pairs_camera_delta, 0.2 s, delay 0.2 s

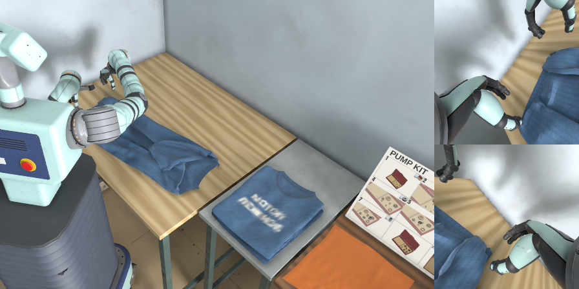R -495 -271 1792, -5 72 69, -75 -49 45, 48, tips 13 9 105, 18 70 105, 3 70 105. L -612 -174 1684, -5 72 69, 54 60 -59, 48, tips 12 -9 104, 18 -69 105, 4 -70 105. Base. Camera 1174, 5 -72 -69

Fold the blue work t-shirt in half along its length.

R: position x=+1 y=+0 z=+0 rotation rx=+0.0 ry=-0.1 rz=+0.1 thumb thumb_x=+0 thumb_y=+0 thumb_z=+0 index index_x=+0 index_y=+0 index_z=+0 middle middle_x=+0 middle_y=+0 middle_z=+0 | L: position x=+1 y=+0 z=-1 grip=+1 thumb thumb_x=+0 thumb_y=+0 thumb_z=+0 index index_x=+0 index_y=+0 index_z=+0 middle middle_x=+0 middle_y=+0 middle_z=+0 | base forward=-1 left=+3 turn_left=+2.3
